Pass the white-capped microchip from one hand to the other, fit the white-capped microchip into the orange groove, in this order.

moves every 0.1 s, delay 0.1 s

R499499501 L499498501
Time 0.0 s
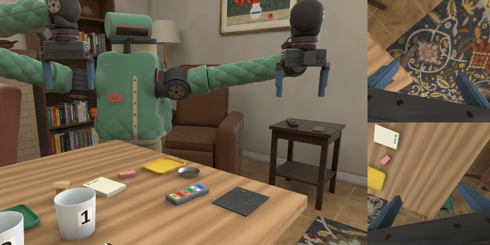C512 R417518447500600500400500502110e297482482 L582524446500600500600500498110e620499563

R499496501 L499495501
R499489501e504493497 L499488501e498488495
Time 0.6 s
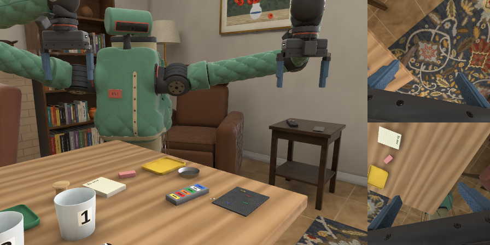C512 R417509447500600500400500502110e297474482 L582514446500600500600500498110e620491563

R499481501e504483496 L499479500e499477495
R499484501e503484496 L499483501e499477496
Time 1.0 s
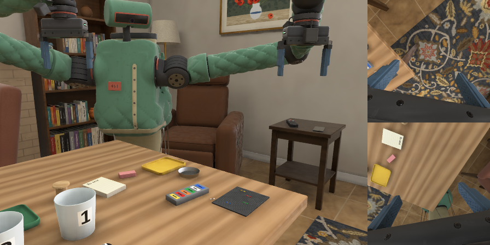C512 R417503447500600500400500502110e297467482 L582508446500600500600500498110e620483563

hold
hold
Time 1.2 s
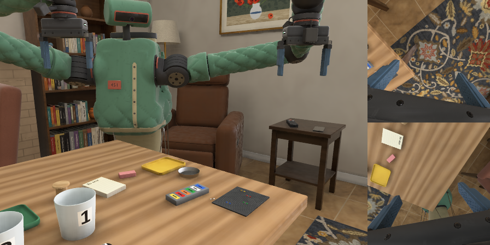C512 R417503447500600501400500502110e297468482 L582509446500600500600500498110e620484563

hold
L489503494500504500460e496496485
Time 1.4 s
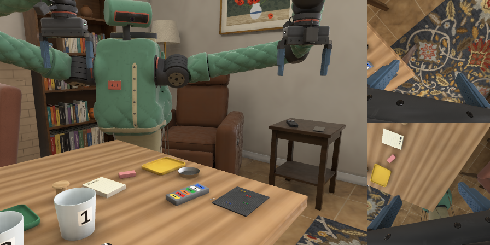C512 R417503447500600501400500502110e297467482 L582509446500600500600500498110e620484563

L478509485500509500460e494492478
L467516477500515500460e490484470
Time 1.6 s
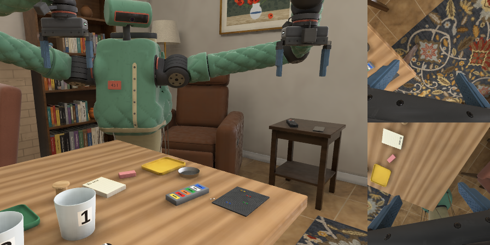C512 R417503447500600500400500502110e297467482 L578511443500600500600500492107e619483560

L462519473499518500460e487479466
L460521472499519500460
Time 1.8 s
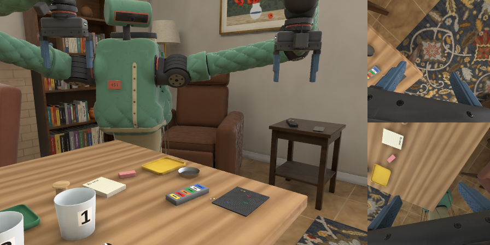C512 R417503447500600501400500502110e297467482 L571515438500600500598500480067e617479554

L460521472499519500460
L462521473499520500463
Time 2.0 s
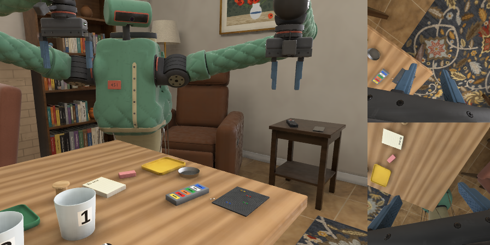C512 R417503447500600500400500502110e297467482 L563520431500600500594500467027e614476547

L464521474499520500500e481485461
L465520475500519501500
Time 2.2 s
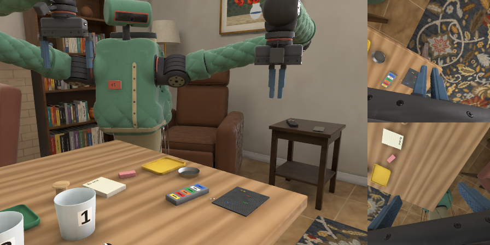C512 R417503447500600500400500502110e297467482 L555525426500600500588500453009e611473540

L466520476500519501500
L468521477499520500500e483505462
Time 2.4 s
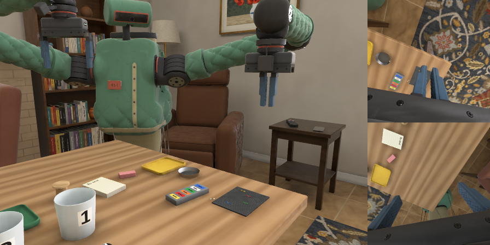C512 R417503447500600500400500502110e297467482 L548530421500600501581501442009e607471533

L469521478499520500500e484510463
L471522480499519500500e482507464
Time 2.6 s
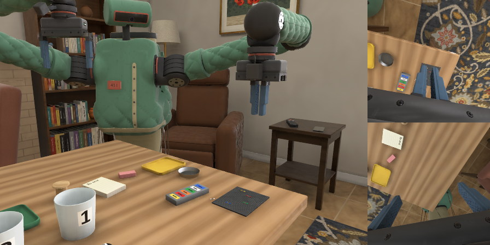C512 R417503447500600500400500502110e297467482 L542535416500600500572500430009e604473526

L472521481499519501500e481503466
L474521482499519500500e481503468
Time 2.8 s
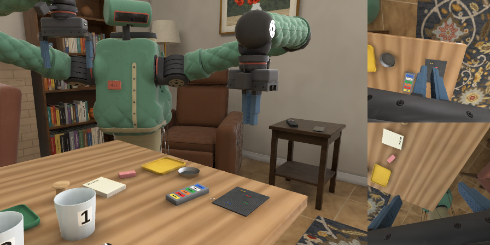C512 R417503447500600500400500502110e297467482 L536539411500600500562500421009e601473521

L474521482499520500500e480505467
L475521483500520500500e480506469
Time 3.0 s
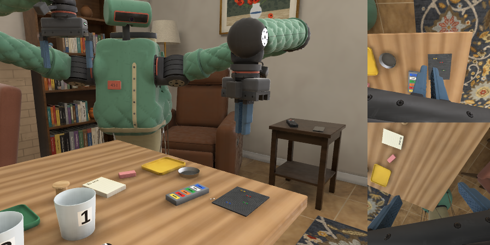C512 R417503447500600500400500502110e297467482 L531544407500600500550500414009e598474515

L477522484500520501500e480507470
L478521485499519501500
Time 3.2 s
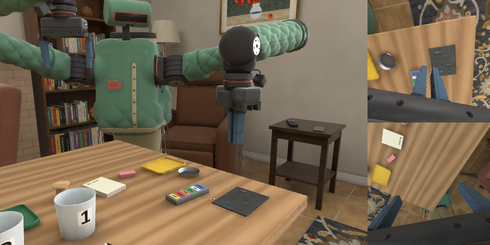C512 R417503447500600500400500502110e297467482 L527549404499600500537501407009e595475510

L480521486499519500500
L482521488499519500500
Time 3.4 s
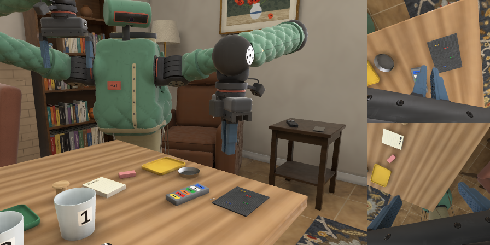C512 R417503447500600500400500502110e297467482 L523554401499600500525500403009e592476506

L482522489499520500500
L485521490500519500500e483511477
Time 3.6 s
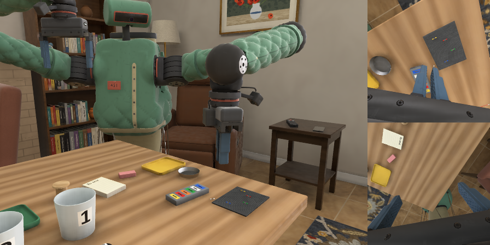C512 R417503447500600500400500502110e297467482 L519559398499600500511500401009e589478502

L485521490500519500500e483510478
L487518492499516500500e485510481
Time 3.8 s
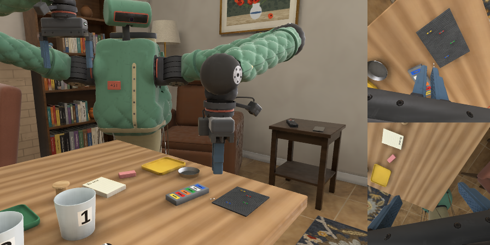C512 R417503447500600500400500502110e297467482 L516563396499600500497500400009e586480498

L490517494499512500500
L492515495499507500500
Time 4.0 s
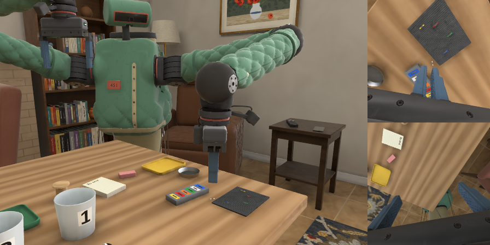C512 R417503447500600500400500502110e297467482 L514567394499600500487500401009e585481496

L494513497
L495509499500500500500
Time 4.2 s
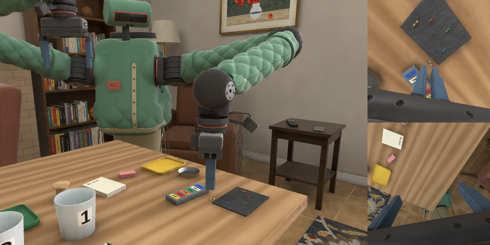C512 R417503447500600500400500502110e297467482 L513571393499600500485500401009e584483495

L496504499
hold
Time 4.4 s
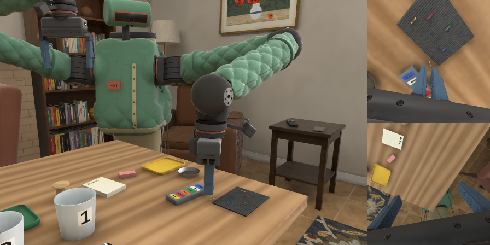C512 R417503447500600500400500502110e297467482 L512572393499600500485500401009e583484494

hold
hold
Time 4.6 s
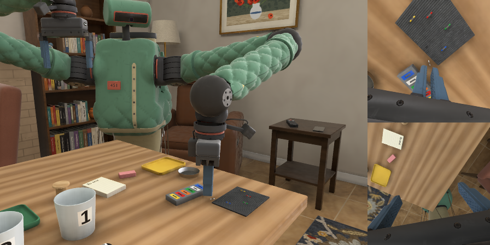C512 R417503447500600500400500502110e297467482 L512572393499600500485500401009e583484494

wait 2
L499497502
L499496502
hold
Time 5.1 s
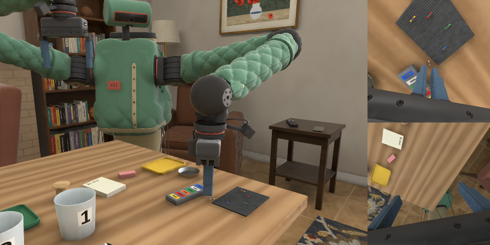C512 R417503447500600500400500502110e297467482 L512572393499600500485500401009e583484494

hold
hold
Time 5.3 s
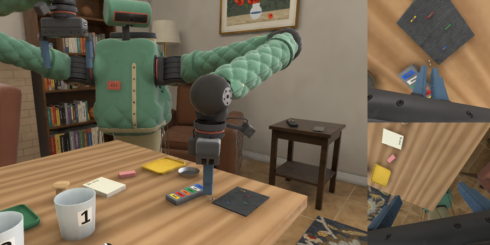C512 R417503447500600500400500502110e297467482 L512572393499600500485500401009e583484494

L499502501500501500500
L499505502
L500507502500501500500
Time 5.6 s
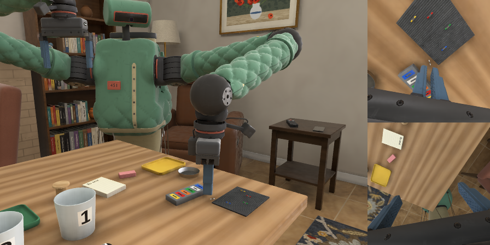C512 R417503447500600500400500502110e297467482 L512573393499600500485500401009e583484494

L500507501
L499505501
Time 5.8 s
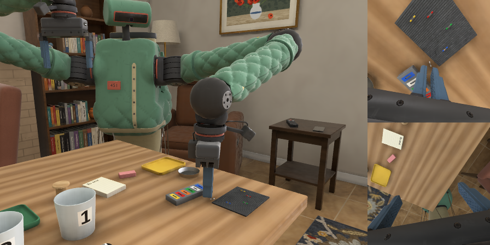C512 R417503447500600500400500502110e297467482 L512574393498600500484500401009e583485494

L499502501e493501493
Le493500493
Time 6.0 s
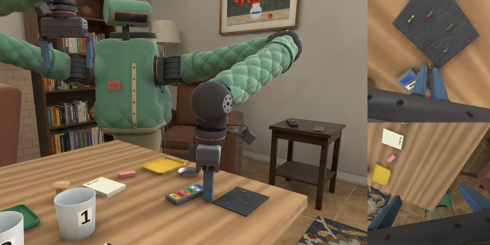C512 R417503447500600500400500502110e297467482 L512576393498600500484500401009e583485494

hold
hold
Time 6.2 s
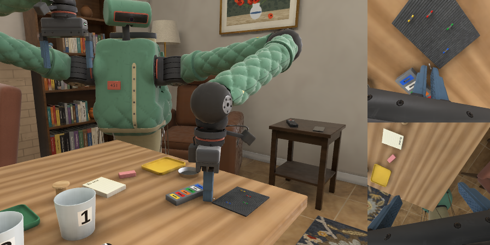C512 R417503447500600500400500502110e297467482 L512576393498600500484500401009e583484493

hold
L499499501
L499499501
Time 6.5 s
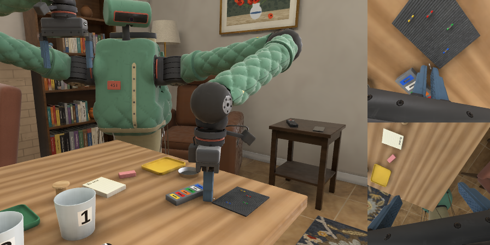C512 R417503447500600500400500502110e297467482 L512576393498600500484500401009e583485493

hold
L499499501500500500497
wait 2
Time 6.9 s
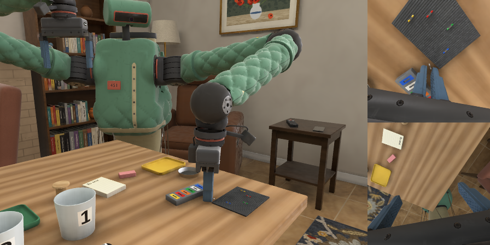C512 R417503447500600500400500502110e297467482 L512576393498600500484500401005e583485493

L500499501500500500497
hold
